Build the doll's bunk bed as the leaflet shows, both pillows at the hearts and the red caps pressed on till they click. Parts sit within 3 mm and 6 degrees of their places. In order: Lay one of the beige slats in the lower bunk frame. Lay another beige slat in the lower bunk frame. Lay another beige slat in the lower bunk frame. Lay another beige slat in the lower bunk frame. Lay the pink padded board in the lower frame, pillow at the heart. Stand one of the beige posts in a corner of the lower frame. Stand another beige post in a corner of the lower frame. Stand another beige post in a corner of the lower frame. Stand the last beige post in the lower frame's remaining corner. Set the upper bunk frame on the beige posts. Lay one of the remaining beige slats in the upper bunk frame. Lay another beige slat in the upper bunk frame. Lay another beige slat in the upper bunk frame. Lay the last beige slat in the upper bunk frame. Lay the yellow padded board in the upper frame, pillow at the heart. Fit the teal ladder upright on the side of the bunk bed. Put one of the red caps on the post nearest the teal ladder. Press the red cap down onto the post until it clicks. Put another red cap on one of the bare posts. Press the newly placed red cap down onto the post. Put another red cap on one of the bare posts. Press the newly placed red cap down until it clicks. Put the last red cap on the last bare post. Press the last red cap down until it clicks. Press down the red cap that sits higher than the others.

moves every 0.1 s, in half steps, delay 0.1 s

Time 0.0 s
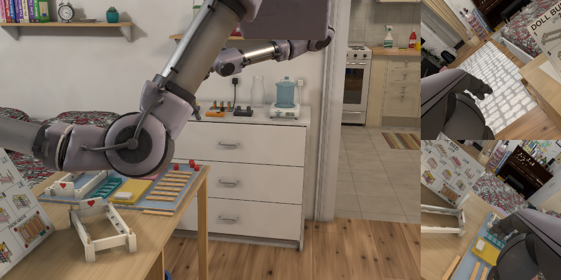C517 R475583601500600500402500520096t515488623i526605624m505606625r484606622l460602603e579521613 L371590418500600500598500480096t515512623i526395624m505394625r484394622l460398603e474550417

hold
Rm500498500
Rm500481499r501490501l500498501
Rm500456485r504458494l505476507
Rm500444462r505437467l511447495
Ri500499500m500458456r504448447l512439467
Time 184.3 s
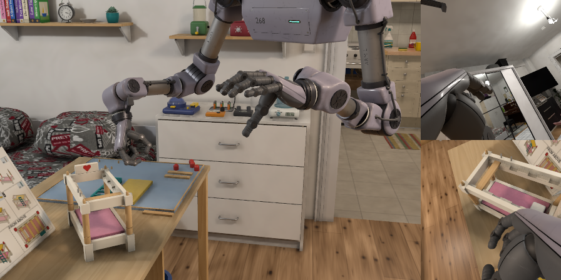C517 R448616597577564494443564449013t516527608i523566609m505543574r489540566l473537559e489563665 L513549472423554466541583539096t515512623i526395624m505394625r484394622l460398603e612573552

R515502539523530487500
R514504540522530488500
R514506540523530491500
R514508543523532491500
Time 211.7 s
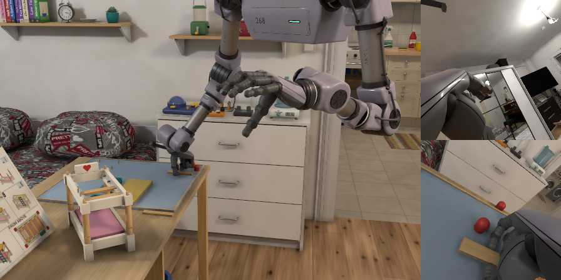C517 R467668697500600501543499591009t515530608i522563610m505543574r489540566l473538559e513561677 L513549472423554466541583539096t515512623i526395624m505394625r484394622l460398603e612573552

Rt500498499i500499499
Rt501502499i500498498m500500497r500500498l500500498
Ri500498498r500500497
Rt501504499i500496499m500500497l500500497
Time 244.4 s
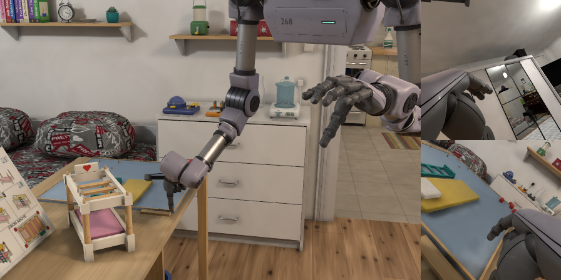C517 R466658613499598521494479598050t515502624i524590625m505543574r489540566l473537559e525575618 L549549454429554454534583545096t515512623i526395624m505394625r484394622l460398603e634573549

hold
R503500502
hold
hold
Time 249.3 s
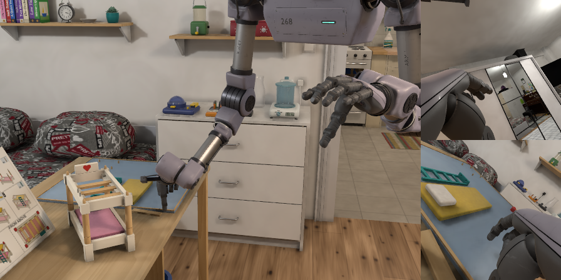C517 R459661617497598521482479596050t515502624i524590625m505543574r489540566l473537559e522574620 L549549454429554454534583545096t515512623i526395624m505394625r484394622l460398603e634573549

R499512502
R496510499
R493508500500498500500
R489504502500496500500
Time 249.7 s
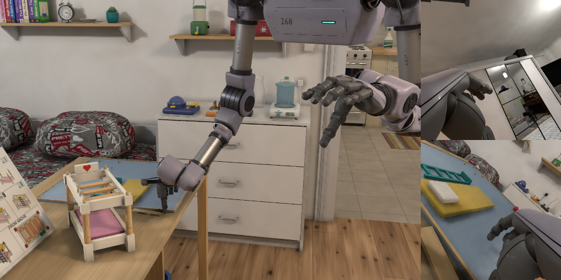C517 R458662617496598521481479596050t515502624i524590625m505543574r489540566l473537559e521574619 L549549454429554454534583545096t515512623i526395624m505394625r484394622l460398603e634573549

R486502503500494500500
R484500502500494500500
R484500502500494500500
R484500502500494500500
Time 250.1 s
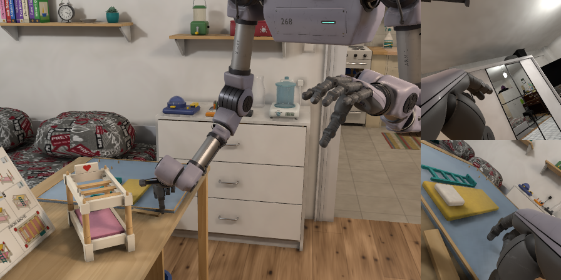C517 R455663617496598521477479595050t515502624i524590625m505543574r489540566l473537559e519574619 L549549454429554454534583545096t515512623i526395624m505394625r484394622l460398603e634573549

R484500502500494500500
R485500497500494500500
R487500494500494500500
R489500491499492502500
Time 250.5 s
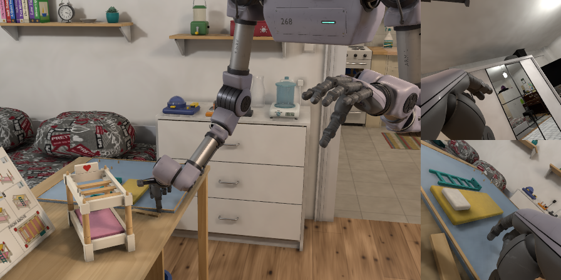C517 R452663617495598520473479594050t515502624i524590625m505543574r489540566l473537559e518574619 L549549454429554454534583545096t515512623i526395624m505394625r484394622l460398603e634573549

R489500491499492502500
R491500492500492500500
R488500492500492500500
R489500491500492500500
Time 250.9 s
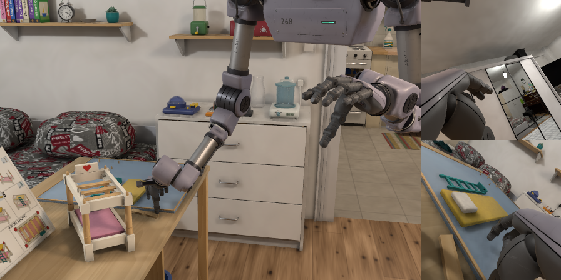C517 R450663615494598520468479592050t515502624i524590625m505543574r489540566l473537559e518574618 L549549454429554454534583545096t515512623i526395624m505394625r484394622l460398603e634573549

R491500492500494500500
R489500491500494500500
R488500489500492500500
R488500489500492500500
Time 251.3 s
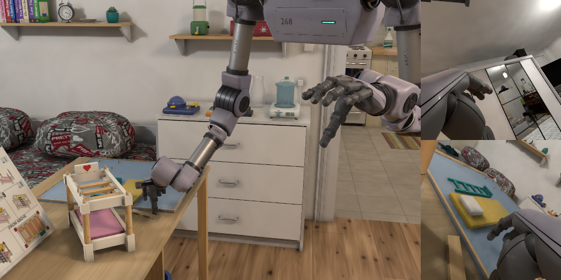C517 R448663613493598520463479591050t515502624i524590625m505543574r489540566l473537559e517574617 L549549454429554454534583545096t515512623i526395624m505394625r484394622l460398603e634573549

R491500489500492500500
R491500489500494500500
R491500489500494500500
R489500491500492500500
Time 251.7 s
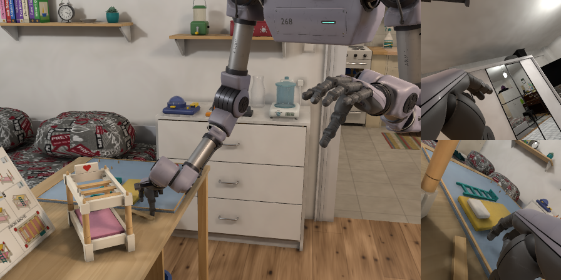C517 R446663611492598519459479589050t515502624i524590625m505543574r489540566l473537559e516574616 L549549454429554454534583545096t515512623i526395624m505394625r484394622l460398603e634573549

R491498492500492500500
R494494494500494500500
R498488496
R502476501
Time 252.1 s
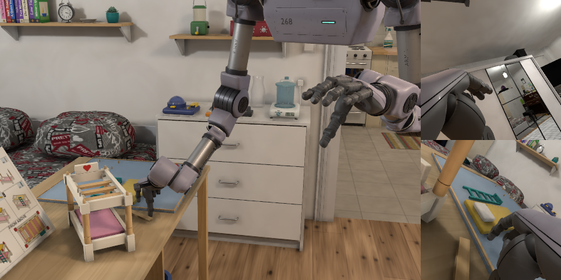C517 R444662609491598519454479587050t515502624i524590625m505543574r489540566l473537559e516574615 L549549454429554454534583545096t515512623i526395624m505394625r484394622l460398603e634573549

R501468503
R499478502
hold
hold
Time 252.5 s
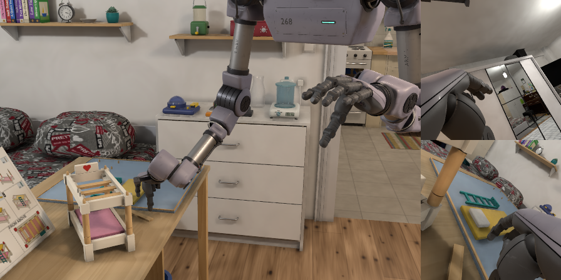C517 R444657610491598519454479587050t515502624i524590625m505543574r489540566l473537559e518574619 L549549454429554454534583545096t515512623i526395624m505394625r484394622l460398603e634573549

R508496488500490500500t500503499i500497498
R514490476499478497500t501507493i500494493
R521488466498470496500t500509489i499491489
R521486461498466496500t500510486i499491487
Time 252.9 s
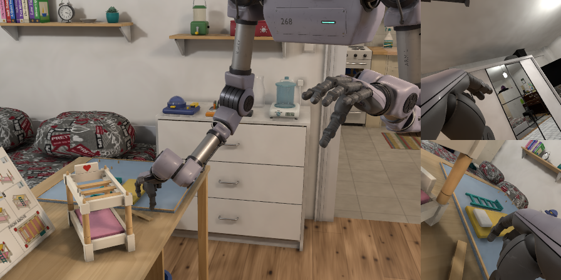C517 R446656606491598518446480582041t515508621i524585621m505543574r489540566l473537559e520574620 L549549454429554454534583545096t515512623i526395624m505394625r484394622l460398603e634573549

R522486459498464496500t500510490i499491491
R522486459498464496500t500510494i499490495
R523484458499464494500t500508498i499493499
R522484457499464494500t500507498i499493498m500500499r500500499
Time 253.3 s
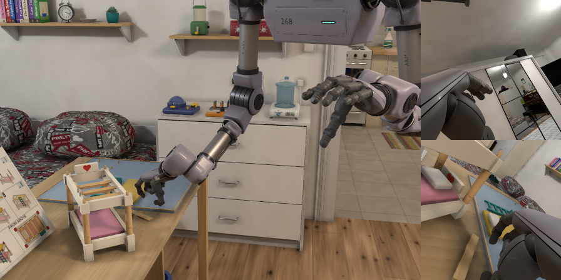C517 R451653598490598514426483565023t515520609i523572610m505543574r489540566l473537559e529574622 L549549454429554454534583545096t515512623i526395624m505394625r484394622l460398603e634573549

R521486458498464496500t500501500i500499500m500501500r500500501
R522486459496462495500t500501500i500498500m500500501
R522486459496464495500t500501501m500500501r500500501
R521486461498466496500t501502500i500496499m500499500
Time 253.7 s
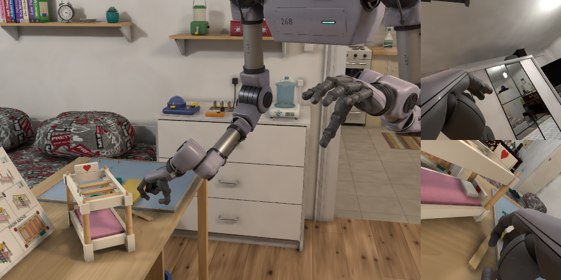C517 R456650588490599510410487542017t515524608i523568609m505544575r489540566l473537559e538573625 L549549454429554454534583545096t515512623i526395624m505394625r484394622l460398603e634573549

R518488466499472497500t501510497i499488495m500500497r500500497l500501498
R514490476499478497500t500501500i500500501m500500499r500500499l500500501
R506494487498488499500i500503502l500500501
Rm500500502r500500501
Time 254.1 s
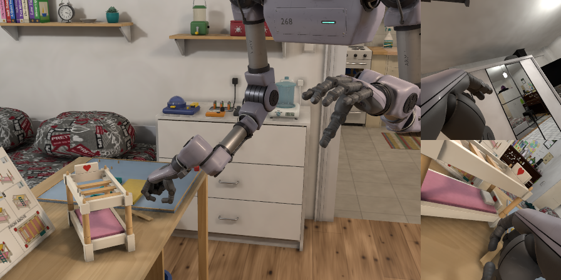C517 R459648582491599508404489527012t516528608i523565609m505543573r489540565l473538559e541572625 L549549454429554454534583545096t515512623i526395624m505394625r484394622l460398603e634573549

Rm500500501r500500501
Rt500499500i500501500
B500499500
B497494502
B493485505
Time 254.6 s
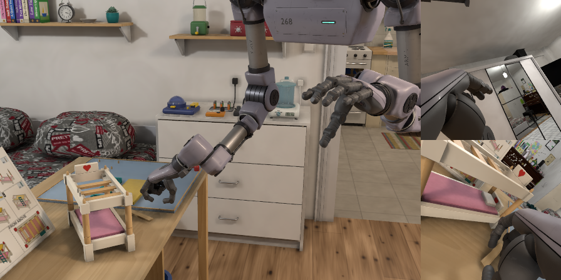C517 R459648582491599507404489527015t516526608i523567610m505543574r489540566l473538560e541572626 L549549454429554454534583545096t515512623i526395624m505394625r484394622l460398603e634573549

B488473509
B484461513
B479452516
R498500503 B476445518
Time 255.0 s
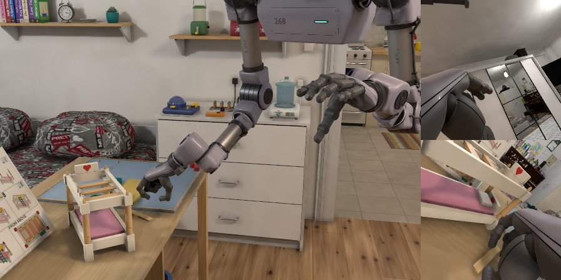C517 R452648591490599507404489524015t516526608i523567610m505543574r489540566l473538560e532572639 L547549464431554452533583546096t515512623i526395624m505394625r484394622l460398603e627573565

B474440520
B474438520
B473436521
B474439520
